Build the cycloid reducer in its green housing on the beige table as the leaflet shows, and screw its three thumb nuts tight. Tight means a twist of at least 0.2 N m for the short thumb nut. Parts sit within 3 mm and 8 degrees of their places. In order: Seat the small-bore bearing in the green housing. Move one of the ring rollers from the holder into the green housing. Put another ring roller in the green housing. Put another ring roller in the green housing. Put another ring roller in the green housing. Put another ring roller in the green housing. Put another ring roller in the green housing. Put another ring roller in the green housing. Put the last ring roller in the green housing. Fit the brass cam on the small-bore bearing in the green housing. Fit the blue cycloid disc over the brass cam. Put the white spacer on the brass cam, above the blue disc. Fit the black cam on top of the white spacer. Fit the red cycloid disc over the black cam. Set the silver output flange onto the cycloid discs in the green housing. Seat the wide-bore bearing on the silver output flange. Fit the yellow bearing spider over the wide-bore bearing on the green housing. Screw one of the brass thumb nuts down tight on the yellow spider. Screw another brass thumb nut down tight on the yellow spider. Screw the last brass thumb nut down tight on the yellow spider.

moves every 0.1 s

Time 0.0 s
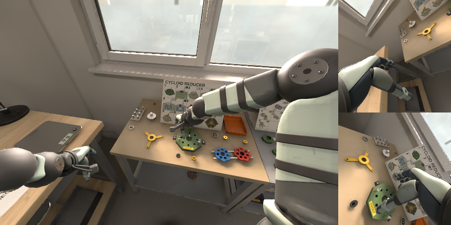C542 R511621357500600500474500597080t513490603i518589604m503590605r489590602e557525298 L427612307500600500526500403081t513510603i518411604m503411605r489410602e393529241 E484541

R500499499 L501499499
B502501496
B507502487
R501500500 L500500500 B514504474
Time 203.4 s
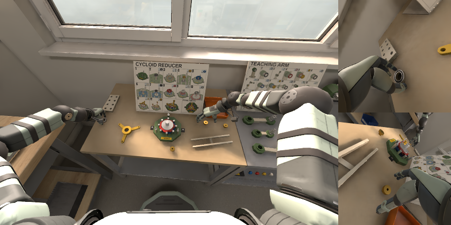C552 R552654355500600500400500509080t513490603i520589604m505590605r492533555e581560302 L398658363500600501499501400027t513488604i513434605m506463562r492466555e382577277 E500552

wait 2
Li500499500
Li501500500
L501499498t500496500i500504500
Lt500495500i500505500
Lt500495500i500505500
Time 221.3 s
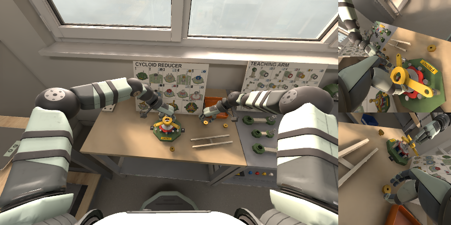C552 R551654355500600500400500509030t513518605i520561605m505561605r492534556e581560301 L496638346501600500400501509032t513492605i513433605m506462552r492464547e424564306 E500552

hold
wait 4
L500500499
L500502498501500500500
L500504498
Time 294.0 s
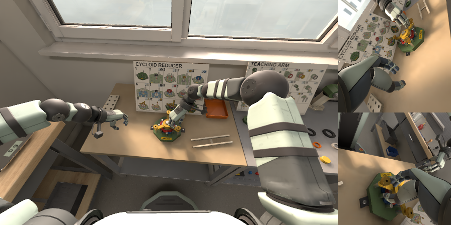C552 R506643341500600500413500451028t513519604i520560605m505558605r492534556e553552306 L440631334500600501429501430029t513481604i520440605m505440606r492466555e380556267 E500552

R491499482i500499500m500502501
R499498477
R507499477
R515500479
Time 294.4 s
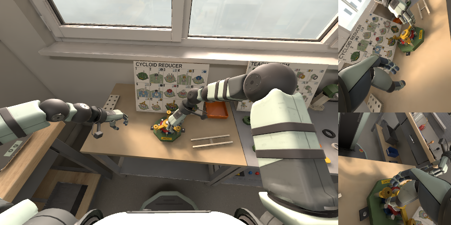C552 R506642334500600501413500451036t504511604i520560605m505560606r492534556e552546304 L440631334500600501429501430029t513481604i520440605m505440606r492466555e380557267 E500552

R520499483t510507500
R520499493t510510500
R517499506t504505500
R510501516t500501500
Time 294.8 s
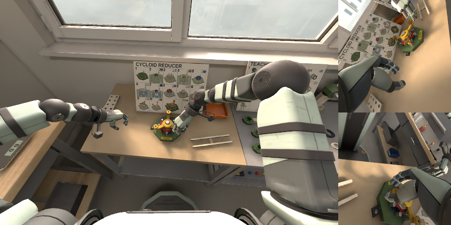C552 R513642334500600501413500451027t515520604i520560605m505560606r492534556e555544304 L440631334500600501429501430029t513481604i520440605m505440606r492466555e380557268 E500552

R503500521t498499500
R494500522
R488500522m498491498
R484500517m498488497
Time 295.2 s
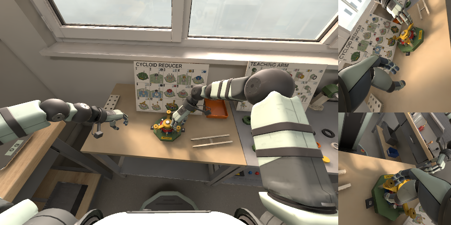C552 R510642341500600500413500450032t513519604i521567606m505561605r492534556e555550306 L440631335500600501429501430029t513481604i520440605m505440606r492466555e380557269 E500552

R483501507i498491499
R485500492i499494499m500499500
R490499482i500499500m501502501
R499498477
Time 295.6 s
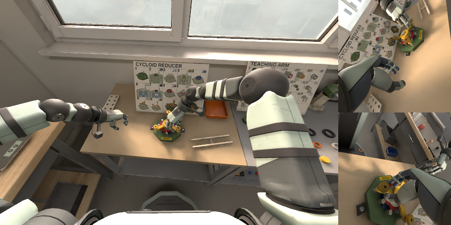C552 R504643338500600500413500451028t512518604i520559605m505559605r492534556e551550306 L440631334500600501429501430029t513481604i520440605m505440606r492466555e380557268 E500552

R507499477
R515500479i500501500
R519500483t510506500
R519499492t511510500
